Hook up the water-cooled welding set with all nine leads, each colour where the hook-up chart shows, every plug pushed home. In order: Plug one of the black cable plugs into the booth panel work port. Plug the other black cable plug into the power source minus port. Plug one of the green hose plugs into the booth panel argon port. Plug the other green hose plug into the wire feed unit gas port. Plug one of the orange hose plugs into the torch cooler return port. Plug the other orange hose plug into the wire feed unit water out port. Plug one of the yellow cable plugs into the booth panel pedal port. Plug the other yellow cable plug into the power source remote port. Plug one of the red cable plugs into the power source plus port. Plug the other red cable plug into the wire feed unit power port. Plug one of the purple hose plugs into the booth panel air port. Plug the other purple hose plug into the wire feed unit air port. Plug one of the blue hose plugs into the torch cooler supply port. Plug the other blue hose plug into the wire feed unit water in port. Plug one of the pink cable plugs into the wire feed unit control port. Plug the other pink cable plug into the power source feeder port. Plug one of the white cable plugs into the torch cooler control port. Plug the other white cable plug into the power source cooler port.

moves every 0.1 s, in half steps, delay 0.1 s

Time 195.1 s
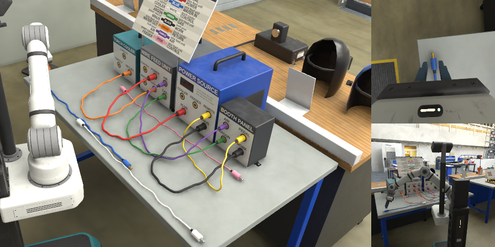C536 R331776724475592531577500564029e369681626

hold
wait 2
R502514499500498500500
R502530501
R502546501500498500500
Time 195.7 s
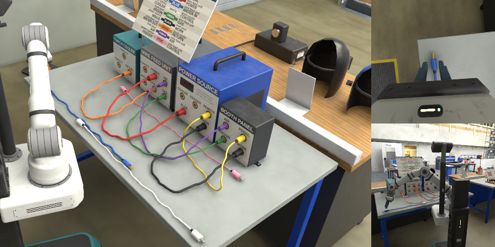C536 R331778724474592531576500565029e369682627

R502550501
R502540499
R502528499
R500514500
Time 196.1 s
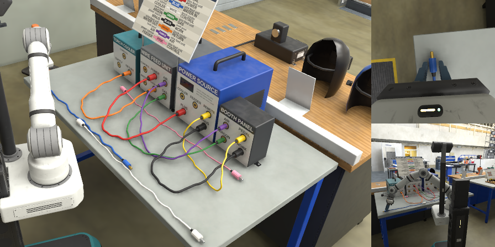C536 R332787724474592530576500565029e369686630

hold
hold
R500498500501498502471
hold
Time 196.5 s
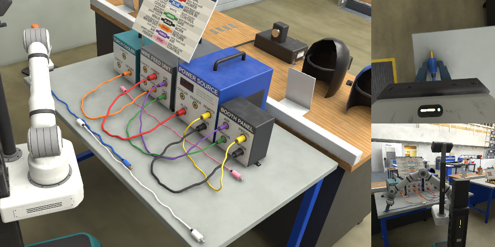C536 R332788724473591530576500566026e369686630

R500498500500500500500
hold
hold
hold
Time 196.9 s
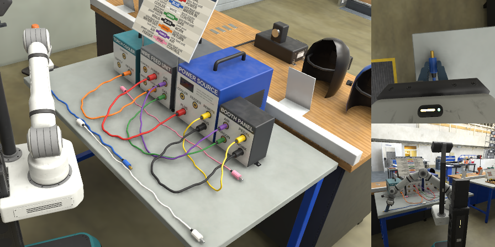C536 R332788724474592530576500565018e369686630

R500498500
R500488500
R500470500
R502446499
R504428499500502500500
R515428502500508500500
